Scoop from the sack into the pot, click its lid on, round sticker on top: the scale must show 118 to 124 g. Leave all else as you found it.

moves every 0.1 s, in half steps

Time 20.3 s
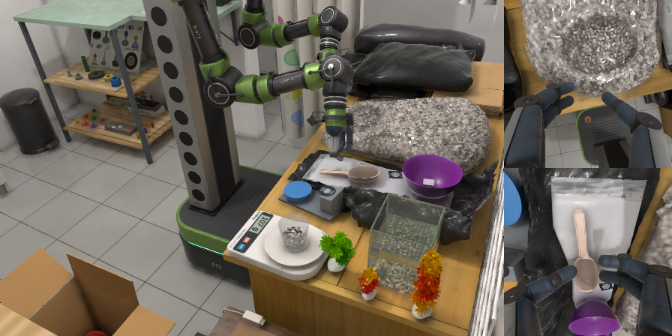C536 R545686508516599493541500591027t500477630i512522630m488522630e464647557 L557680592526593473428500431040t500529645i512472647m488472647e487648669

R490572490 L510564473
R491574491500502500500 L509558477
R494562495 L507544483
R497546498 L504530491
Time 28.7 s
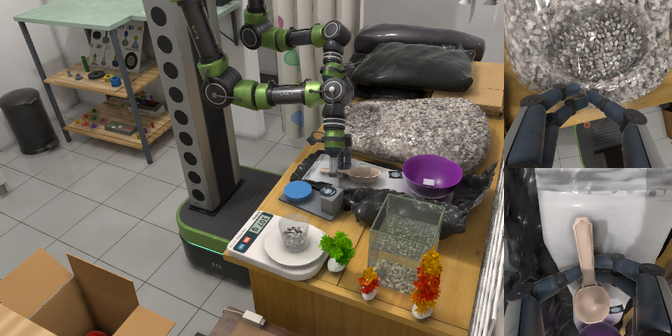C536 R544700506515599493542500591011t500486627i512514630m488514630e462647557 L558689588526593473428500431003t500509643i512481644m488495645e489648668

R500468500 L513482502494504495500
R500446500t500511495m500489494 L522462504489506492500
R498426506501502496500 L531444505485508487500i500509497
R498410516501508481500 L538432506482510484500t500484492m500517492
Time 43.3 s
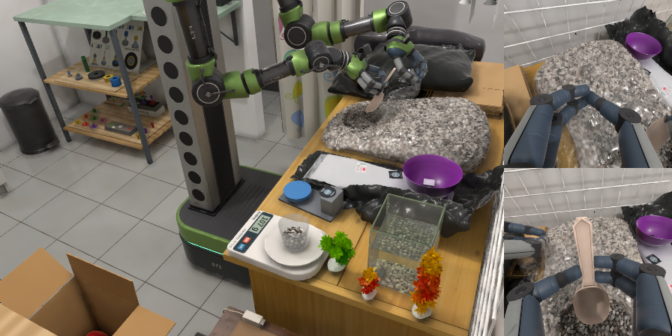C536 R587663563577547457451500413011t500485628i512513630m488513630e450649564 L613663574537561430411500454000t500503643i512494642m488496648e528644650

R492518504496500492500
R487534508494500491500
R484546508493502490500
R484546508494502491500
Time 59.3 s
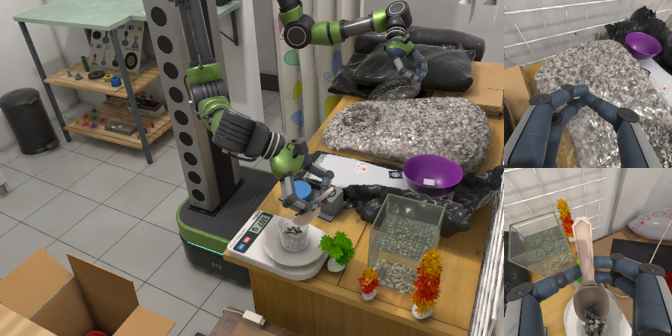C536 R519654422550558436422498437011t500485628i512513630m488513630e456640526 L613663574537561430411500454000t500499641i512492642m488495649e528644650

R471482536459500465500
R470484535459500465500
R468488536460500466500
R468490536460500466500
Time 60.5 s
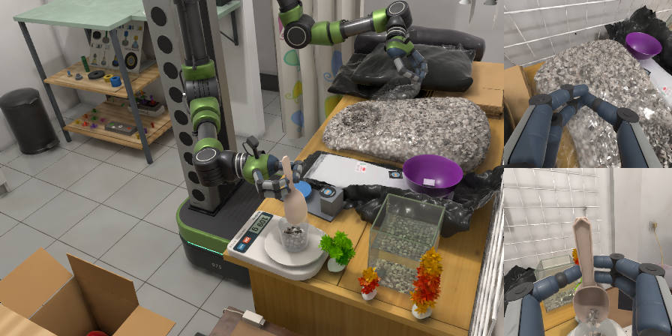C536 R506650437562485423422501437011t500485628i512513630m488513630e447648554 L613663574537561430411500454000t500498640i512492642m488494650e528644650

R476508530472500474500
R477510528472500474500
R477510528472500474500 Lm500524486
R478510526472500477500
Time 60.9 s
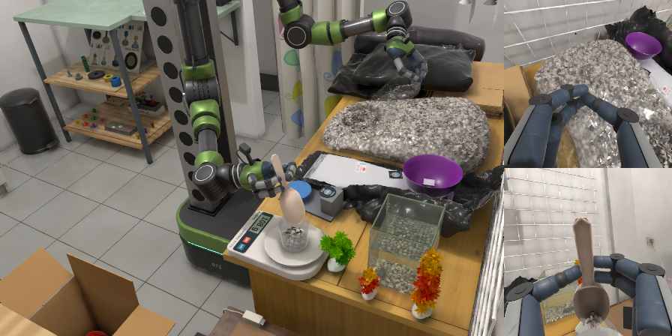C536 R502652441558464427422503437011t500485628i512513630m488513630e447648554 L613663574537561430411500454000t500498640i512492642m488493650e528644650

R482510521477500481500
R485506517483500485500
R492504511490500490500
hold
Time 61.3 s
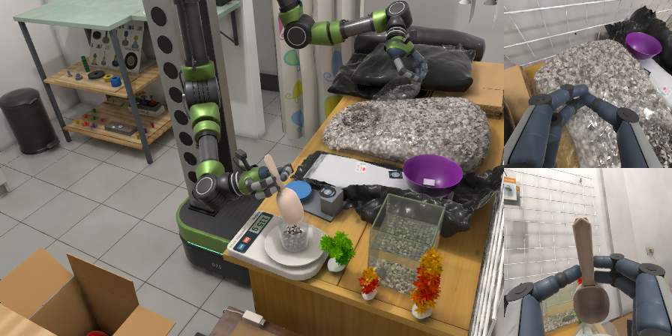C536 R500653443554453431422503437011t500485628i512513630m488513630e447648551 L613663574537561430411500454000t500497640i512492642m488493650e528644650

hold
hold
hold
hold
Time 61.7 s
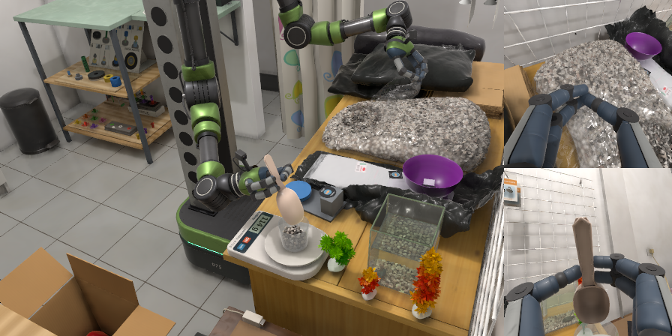C536 R500653444554452431422503437011t500485628i512513630m488513630e447648551 L613663574537561430411500454000t500497640i512492642m488493650e528644650

hold
hold
hold
hold
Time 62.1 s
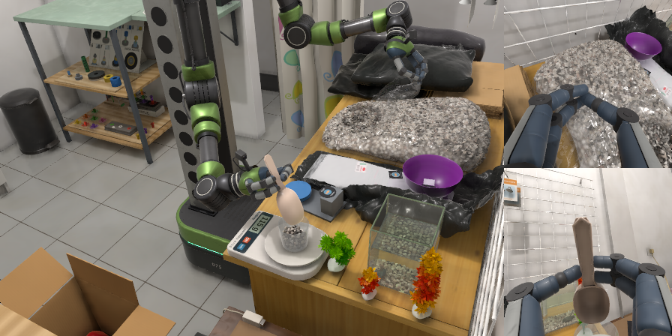C536 R500653444554453431422503437011t500485628i512513630m488513630e447648551 L613663574537561430411500454000t500498640i512492642m488492650e528644650

hold
hold
hold
hold
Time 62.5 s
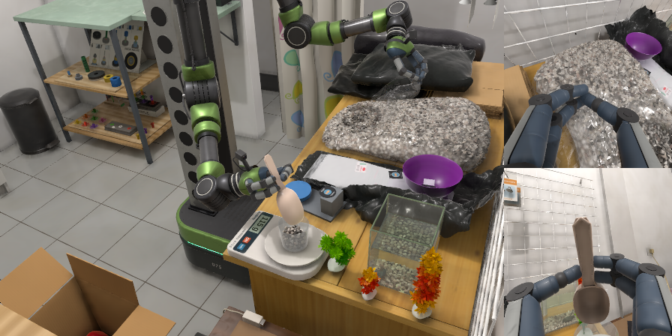C536 R500653444554453431422503437011t500485628i512513630m488513630e447648551 L613663574537561430411500454000t500498640i512492642m488492650e528644650

hold
hold
hold
hold
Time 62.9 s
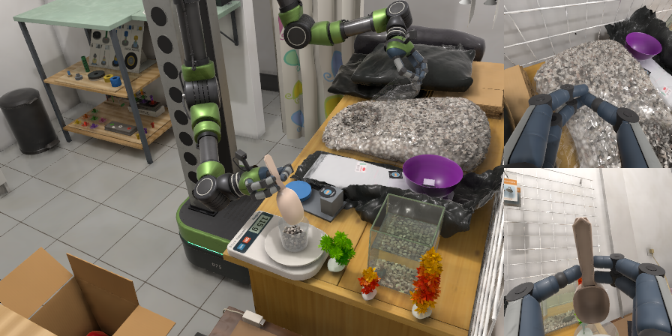C536 R500653444554453431422503437011t500485628i512513630m488513630e447648551 L613663574537561430411500454000t500498640i512492642m488492650e528644650

hold
hold
hold
hold
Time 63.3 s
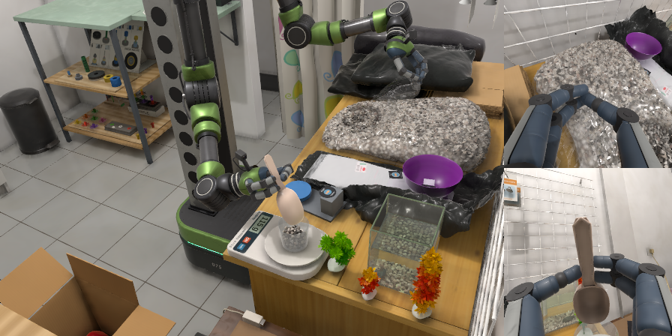C536 R500653444554453431422503437011t500485628i512513630m488513630e447648551 L613663574537561430411500454000t500498640i512492642m488492650e528644650

hold
hold
hold
R504490495505500506500 L489498509503498500500
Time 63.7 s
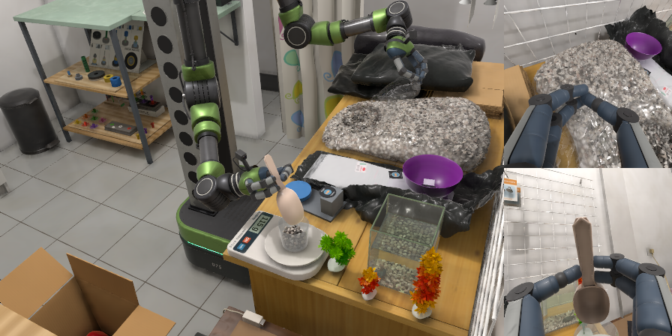C536 R500653444554453431422503437011t500485628i512513630m488513630e447648551 L613663574537561430411500454000t500498640i512492642m488492650e528644650

R511482488513500512500 L473496513504496501500
R523470475528500526500 L451492519508494503500
R535460466540500537500 L434490526509494504500
R541448458548500543500 L423488531510494507500
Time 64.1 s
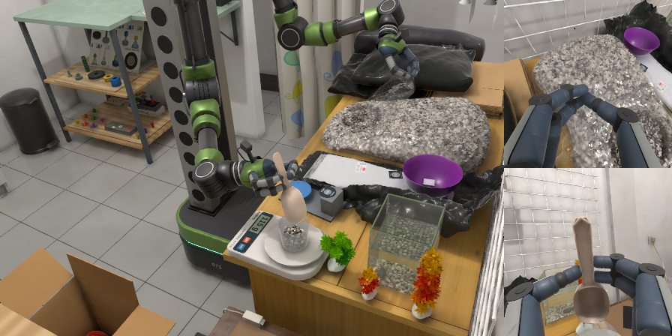C536 R505649439560473425422502437011t500485628i512513630m488513630e447648554 L606662577538565434413500451000t500497640i512492642m488492651e523645652

R543446455550502547500 L418488531511492508500
R545448459547500551500 L416490527511492508500
R545458469536498559500 L416496527514492508500
R538484498506490564500 L415504525514492508500
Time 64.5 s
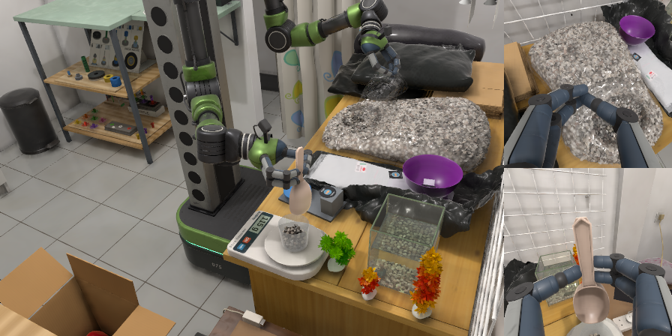C536 R513642433564510423424493436011t500485628i512513630m488513630e448648549 L592661582538571440415500447000t500497640i512492642m488491651e512648655

R534512532477482565500 L417512526513492509500
R529534558453470565500 L420522525515492511500
R528540570442462562500 L422530525515490511500
R526544573439456560500 L427540521515490511500
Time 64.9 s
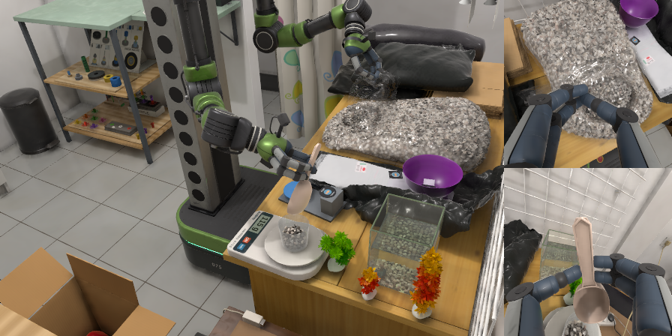C536 R518647441570516431444452433011t500485628i512513630m488513630e449648549 L579665586536577448418500443000t500497640i512492642m488491651e501649660

R526546573439452557500 L430546518515490511500
R526544573440448555500 L437548516516490512500
R527544572440446555500 L441548514515490513500
R527544572441444554500 L449550509513490512500
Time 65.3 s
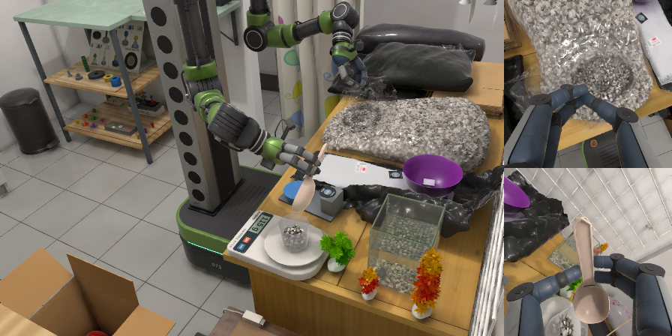C536 R523655453583519447484418446011t500485628i512513630m488513630e449648553 L569673588534584458422500438000t500497640i512492642m488491650e492648664

R527542572444442553500 L455550507513492512500
R527542572445442552500 L463548503513492512500
R527542572447440553500 L467546501513492512500
R527542572448438554500 L471546499512492511500
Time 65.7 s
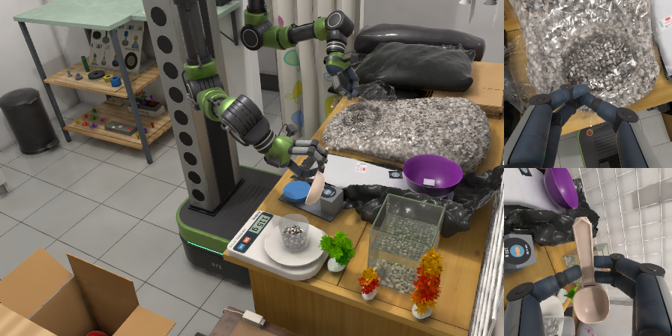C536 R528663465590531469524406476011t500485628i512513630m488513630e449648556 L562682588530589466425500434000t500497640i512492642m488491650e489648667

R528540570448436554500 L474544498512492511500
R528540570451436553500 L477538498510492510500
R530540571454434553500 L481532499510494507500
R530540571455434554500 L487522501
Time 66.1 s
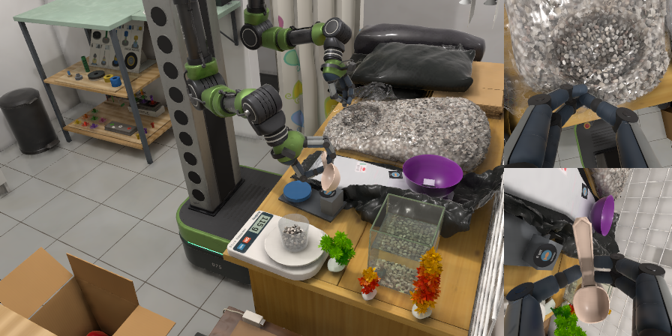C536 R532670477585552490553417516011t500485628i512513630m488513630e450648557 L559687588527592472428500431000t500497640i512491642m488491650e489648668

R531540572457434555500
R533540574458434558500
R535540575458436558500
R535542575459436559500t500512493i500489494
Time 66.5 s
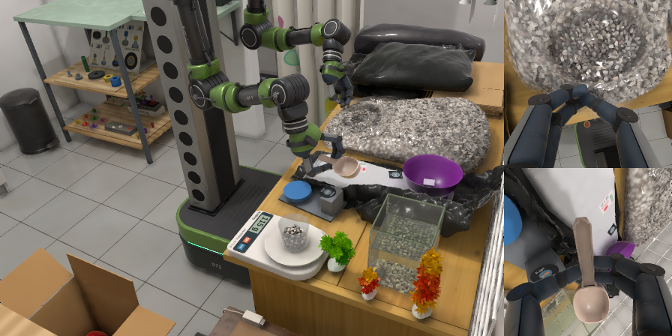C536 R537678490564577502563446556011t500485628i512513630m488513630e453648556 L558688588526593473428501431000t500497641i512491642m488494649e489648668

R535542578461436561500
R537544579461438563500
R535546578462442562500
R529558566469452552500 Lm500523488
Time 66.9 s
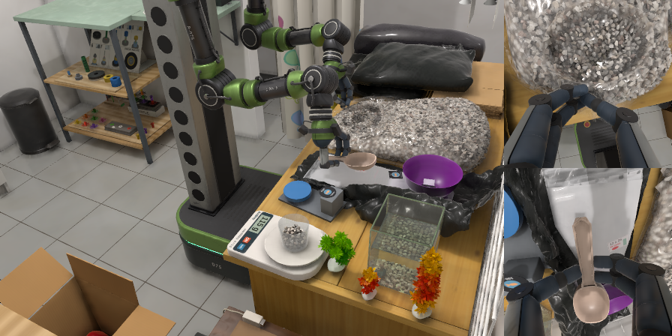C536 R542686502533595500551482584011t500485628i512513630m488513630e458648557 L558688588526593473428501431000t500497640i512492642m488495649e489648668

R522568548477464538500
R512572528487478521500
R503566512
R499550504
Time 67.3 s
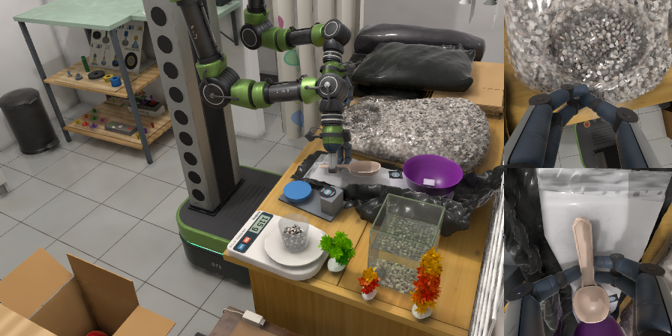C536 R544697507520598496541495591011t500485628i512513630m488513630e461647558 L558688588526593473428500431000t500497640i512492642m488496648e489648668

R499534502500500500500
R499518502
hold
hold
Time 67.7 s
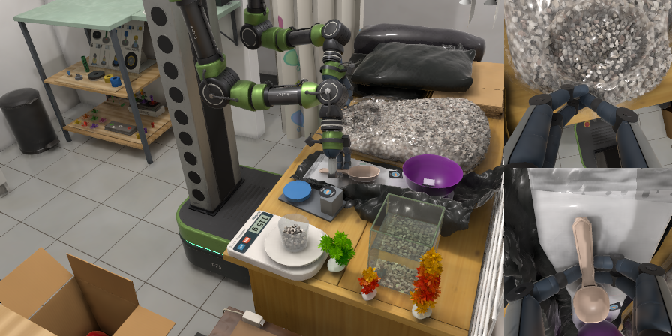C536 R544701507520598496541495591011t500485628i512513630m488513630e460648558 L558688588526593473428500431000t500497640i512492642m488496648e489648668

hold
hold
hold
R498500499 L500504500
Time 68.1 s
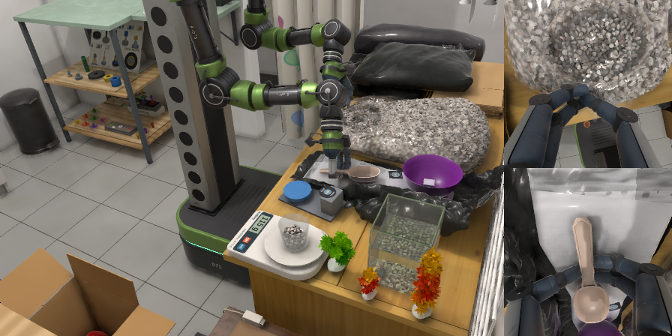C536 R544701507520598496541495591011t500485628i512513630m488513630e460648558 L558688588526593473428500431000t500497640i512492642m488496648e489648668

R500500497
hold
hold
hold
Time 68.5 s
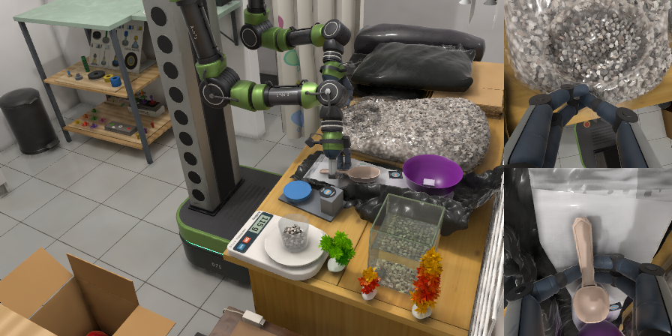C536 R544701506520598497541495591011t500485628i512513630m488513630e460647558 L558688588526593473428500431000t500497640i512492642m488496648e489648668

hold
hold
hold
hold
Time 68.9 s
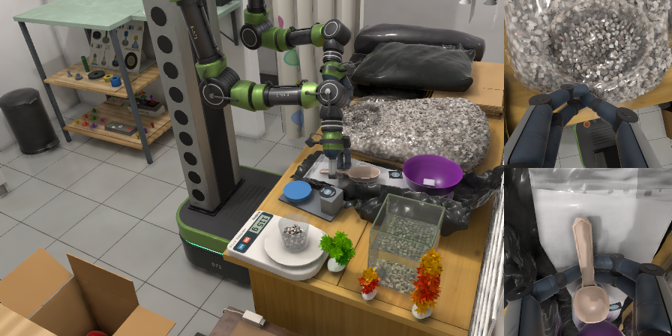C536 R544701506520598496541495591011t500485628i512513630m488513630e460647558 L558688588526593473428500431000t500497640i512492642m488497648e489648668

hold
hold
hold
hold
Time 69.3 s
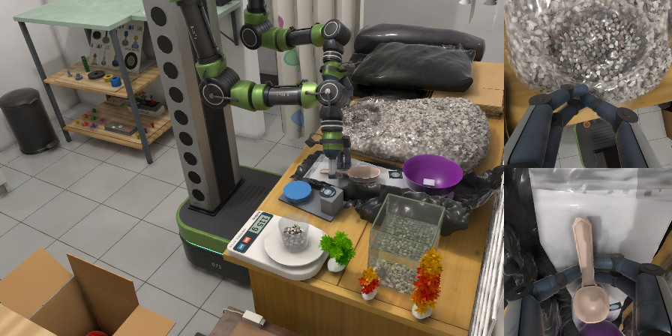C536 R544701506520598496541495591011t500485628i512513630m488513630e460647558 L558688588526593473428500431000t500497640i512492642m488497648e489648668

hold
hold
hold
hold
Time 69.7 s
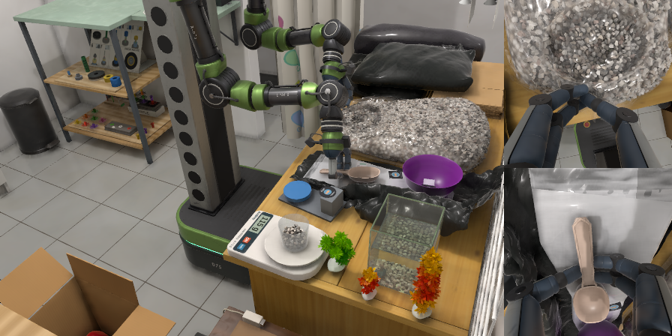C536 R544701506520598496541495591011t500485628i512513630m488513630e460647558 L558688588526593473428500431000t500497640i512492642m488497648e489648668

hold
Rt500510495i500491495m500492496 Lt500489494m500520489
Rt500504498i500496498m500497498 Lt500499499i500498501m500509494
Rt500499500i500501500m500501500 Lt500520504i500483504m500485500
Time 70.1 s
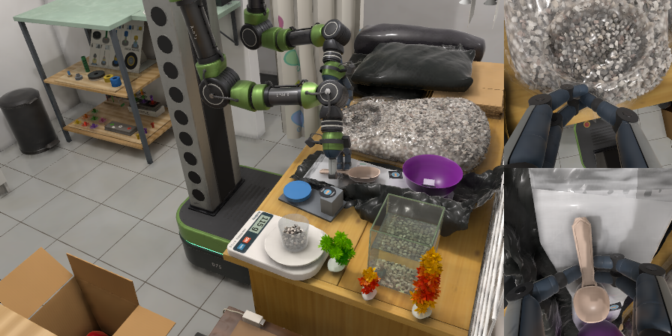C536 R544701506520598496541495591012t500484629i512514630m488514630e460647558 L558688588526593473428500431000t500498640i512491643m488497647e489648668

Rt500498500i500502500m500502500 Lt500533505i500473504m500473500
Rt500497500i500503500m500503500 Lt500539505i500473503m500466500
Rt500496500i500504500m500504500 Lt500538503i500476501m500469499
Rt500489500i500512500m500511500 Li500483500m500474498
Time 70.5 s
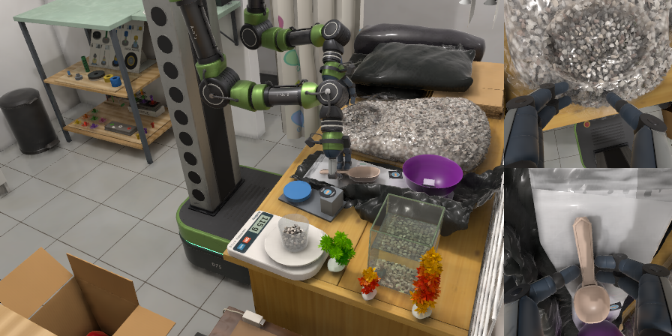C536 R544701506520598496541495591021t500480629i512518630m488518630e460648558 L558689588526593473428500431059t500540645i512462646m488464646e489648668

Rt500482507i500519505m500519505 Lt500510499i500488500m500481497
Rt500480515i500524516m500524516 Lt500501500i500494500m500493499
Rt500470516i500526515m500527515 Lt500491500i500507501m500508501
Rt500471511i500522509 Lt500483499i500516500m500519501
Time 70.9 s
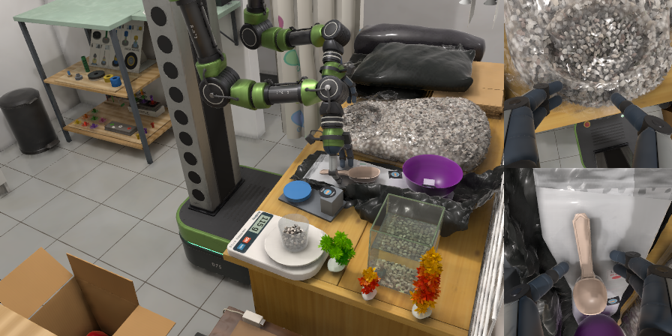C536 R545698507521598495541496591067t500461643i512543645m488548646e461647558 L558689589526593473428500431065t500540645i512458646m488458645e489648668

Rt500471505i500520504m500511502 Lt500477496i500522498m500523499
Rt500472500i500515501 Lt500481496i500518497m500519498
Rt500477498i500511500 Lt500490498i500511499m500512499
R494524498504500501500t500492499i500504501 Lt500497501
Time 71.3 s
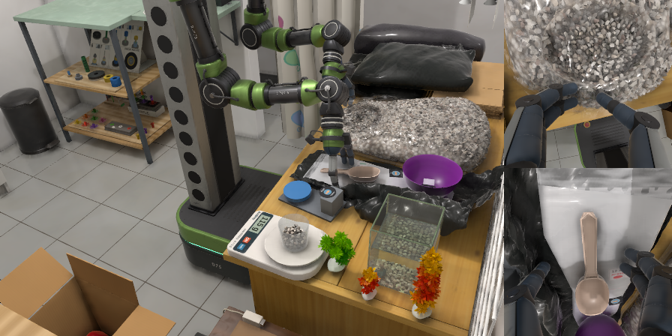C536 R544698506521598498541493591108t500432645i512561645m488555646e461647557 L558689588526593473428500431024t500520642i512478644m488479644e489648668

Rt500503500i500497501 Lt500501502i500502501m500502501
R496514505t500507501i500495502m500499500 Lm500500501
R496502505t500507502i500487503m500494501 Lt500503502i500499502m500498502
R498488503t500515502i500480503m500486500 L500500500t500504502i500497502m500497502
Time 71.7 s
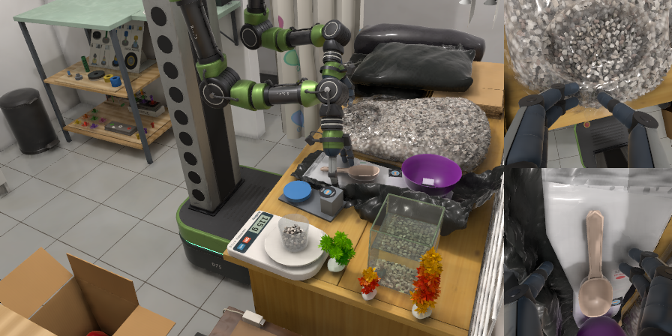C536 R544699506521598499541492591101t500440647i512564645m488551647e461647557 L558689588526593473428500431026t500522644i512479646m488479646e489648668

R496462502t500523502i500472503m500480500 Li500498501
R500436500494502501500t500521500i500476501m500483499 L500500500t500502501m500499501
R506416495497510490500t500494498i500505500m500513500
R514412488499524477500i500514499 L499500502
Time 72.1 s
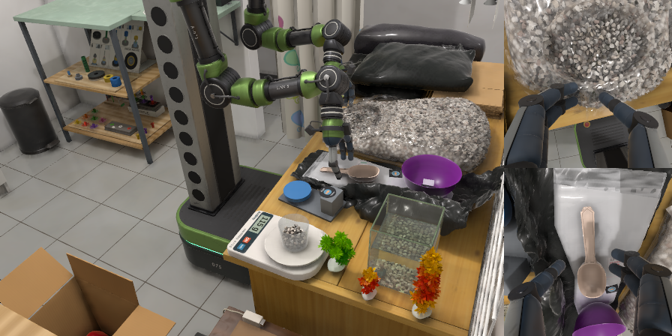C536 R545689506523597496544493590075t500452647i512546648m488544647e461647557 L558688588526593473428500431030t500525645i512477646m488478647e489648668

R525428476502542460500i500513499
R532450466505560446500
R532464459507570436500
R529468454507576433500 L499498502
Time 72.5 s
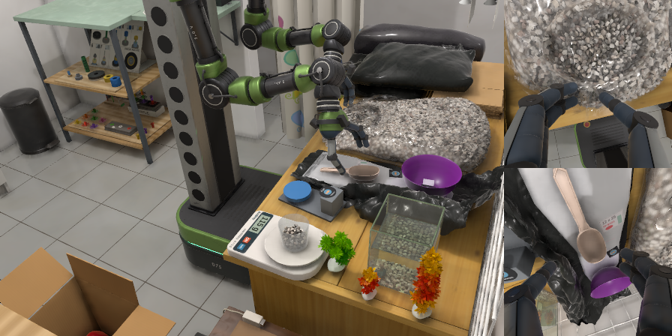C536 R550680500548587487566474571093t500444646i512555647m488554647e460647557 L558688588526593473428500431030t500525645i512477646m488478647e489648668

R522466449510578433500 L498490503
R515464446511578434500 L494480505
R504464444513580435500 L491464509
R494462441514580436500 L489452512
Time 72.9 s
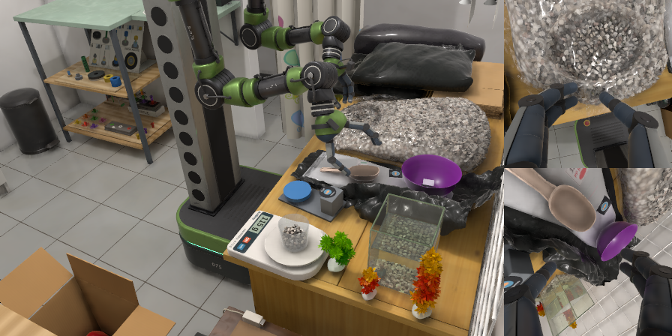C536 R554674491566566465575444536093t500444646i512555647m488555647e457648557 L557685589526593473428500431031t500525646i512477646m488478647e489648669

R484464441516582437500 L488442513
R474466441518582439500 L487438515
R467468444519582440500 L491436519497500498500
R457472447521582441500 L500434527492502494500i500501500
